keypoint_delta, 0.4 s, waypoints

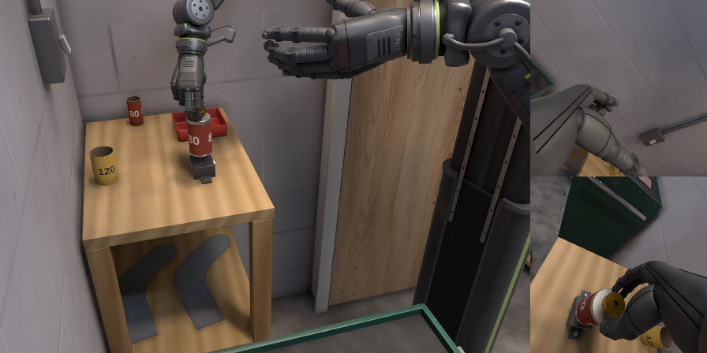R -143 456 979, 1 99 16, -10 16 -98, 41, tips 12 12 104, 20 66 106, 5 66 105, -8 33 54, -18 33 49. L 43 149 560, -67 -2 74, 72 -28 64, 81, tips 13 10 103, 18 -89 104, 3 -89 105, -11 -90 102, -24 -88 86. Base. Camera 1474, 0 54 84, 100 0 0

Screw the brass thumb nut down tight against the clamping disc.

R516499506409501460529500506t500500500i500500500m500500500r500501501l500500499 L500500500500500499500500500 B500500500
